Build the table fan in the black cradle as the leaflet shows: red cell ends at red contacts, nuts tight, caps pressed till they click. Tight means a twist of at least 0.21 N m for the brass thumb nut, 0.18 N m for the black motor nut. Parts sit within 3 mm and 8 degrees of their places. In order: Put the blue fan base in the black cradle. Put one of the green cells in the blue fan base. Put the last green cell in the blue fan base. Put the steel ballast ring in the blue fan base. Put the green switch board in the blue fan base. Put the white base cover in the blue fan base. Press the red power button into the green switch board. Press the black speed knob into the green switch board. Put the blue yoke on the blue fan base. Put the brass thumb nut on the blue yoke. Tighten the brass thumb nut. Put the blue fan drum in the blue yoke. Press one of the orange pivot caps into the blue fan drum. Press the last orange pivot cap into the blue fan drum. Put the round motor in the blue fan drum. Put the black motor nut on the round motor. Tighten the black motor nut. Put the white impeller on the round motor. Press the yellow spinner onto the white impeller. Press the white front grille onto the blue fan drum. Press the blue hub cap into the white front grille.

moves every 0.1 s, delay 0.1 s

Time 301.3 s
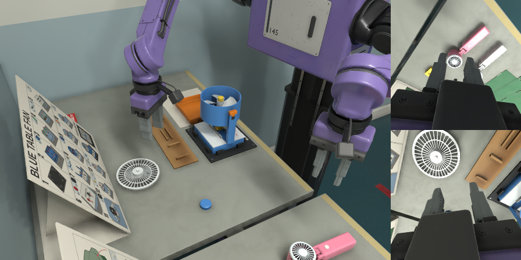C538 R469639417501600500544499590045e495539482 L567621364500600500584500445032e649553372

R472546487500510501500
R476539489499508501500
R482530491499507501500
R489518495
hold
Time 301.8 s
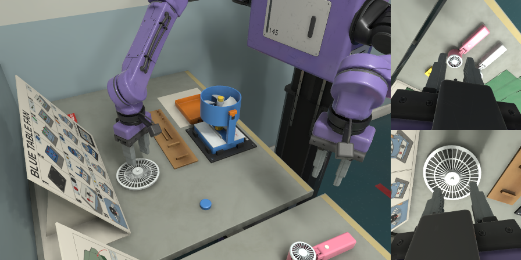C538 R460655412500600500554499584045e493557476 L567621364500600500584500445032e649553372

hold
hold
hold
hold
R499507499
R498515498
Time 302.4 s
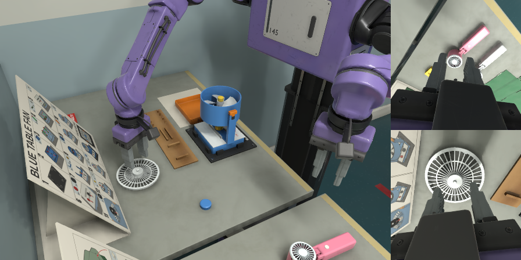C538 R459655412500600500554500584045e493558476 L567621364500600500584500445032e649552372

R499522498
R499525499
R499523500
R500519500
R500512500
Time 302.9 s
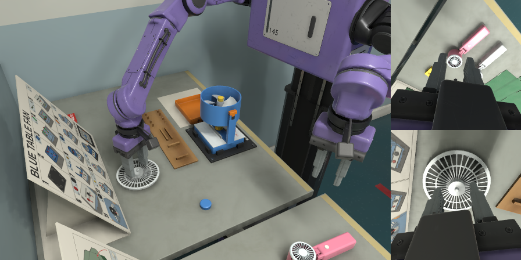C538 R458664411500600500554500584045e493566474 L567621364500600500584500445032e649552372

hold
hold
hold
hold
R500500500500500499460
R500500500500500499460
